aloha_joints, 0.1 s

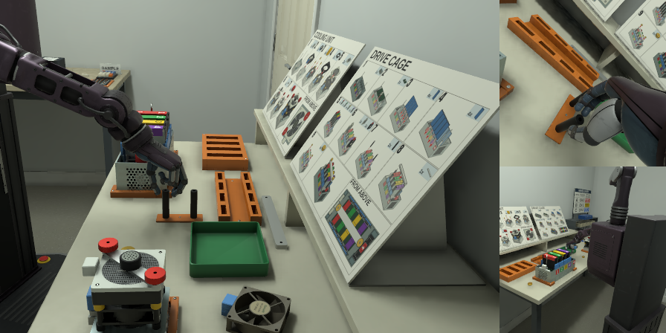R joints 90 40 -116 61 105 -30 -3, 650 -253 70, 0 0 -100, 94 34 0, 22, tips 13 22 104, 20 56 105, 5 56 105, -8 34 55, -18 33 50. Torso joints 648. Base. Camera 994 -1005 458, -20 91 -37, 97 24 6
[1.568, 0.706, -2.033, 1.064, 1.841, -0.523, -0.057, 0.27, 0.013, 0.022, 0.104, 0.020, 0.056, 0.105, 0.005, 0.056, 0.105, -0.008, 0.034, 0.055, -0.018, 0.033, 0.050, 0.648, 0.000, 0.000, 0.000]

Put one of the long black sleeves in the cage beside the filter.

[1.561, 0.705, -2.034, 1.064, 1.835, -0.513, -0.053, 0.17, 0.013, 0.026, 0.104, 0.020, 0.050, 0.105, 0.005, 0.051, 0.105, -0.008, 0.034, 0.055, -0.018, 0.033, 0.050, 0.648, 0.000, 0.000, 0.000]
